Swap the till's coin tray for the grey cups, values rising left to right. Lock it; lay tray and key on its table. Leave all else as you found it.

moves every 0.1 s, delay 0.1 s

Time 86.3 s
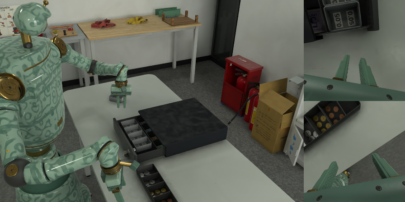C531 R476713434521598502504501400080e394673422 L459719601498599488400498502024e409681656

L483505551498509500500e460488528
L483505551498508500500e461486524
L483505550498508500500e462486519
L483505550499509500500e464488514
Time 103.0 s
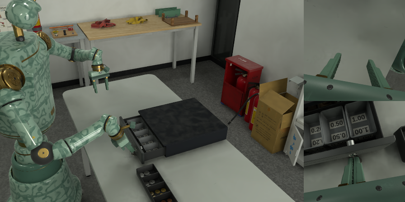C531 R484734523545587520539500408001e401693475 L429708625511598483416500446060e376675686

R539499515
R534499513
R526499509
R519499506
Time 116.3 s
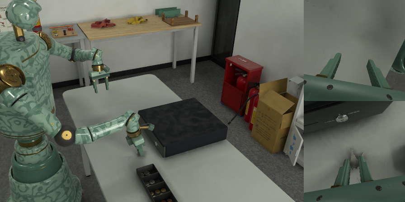C531 R489742525519598508539500408031e414686488 L430709625511598483416500446060e376675686

hold
hold
R499496500
R500488500
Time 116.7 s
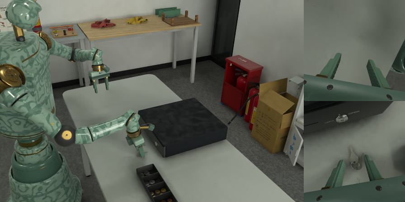C531 R489742525519598508539500408044e414686488 L430709625511598483416500446060e376675686

R499477499500500500526
R497464498
R491456496
R482456493
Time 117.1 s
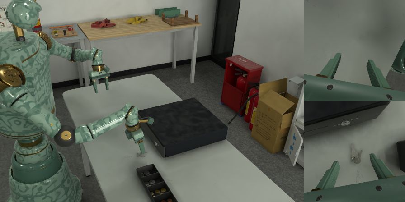C531 R488728524520598508539500408070e414684484 L430709625511598483416500446060e376675686

R475459490
R472462488500500501500
R473467488
R479475491
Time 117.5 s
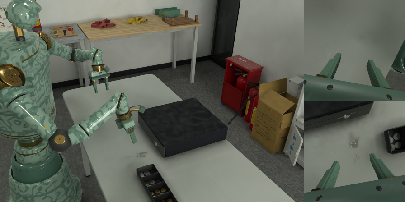C531 R477711520520598508539500408070e412682473 L430709625511598483416500446060e376675686

R486484495
R493493498
hold
hold
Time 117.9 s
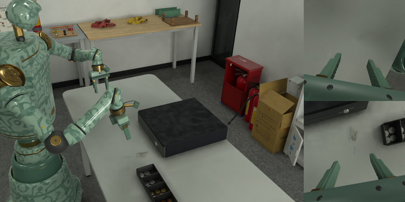C531 R473707518519598508539500408070e411680470 L430709625511598483416500446060e376675686

hold
hold
hold
hold
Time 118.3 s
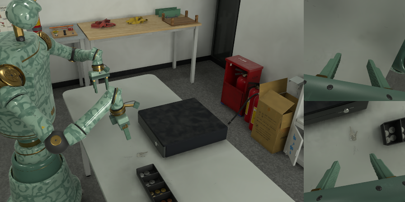C531 R473707518519598508539500408070e411680470 L430709625511598483416500446060e376675686

hold
hold
hold
hold
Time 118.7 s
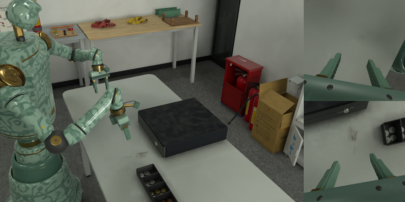C531 R473707518519598508539500408070e411680470 L430709625511598483416500446060e376675686

done
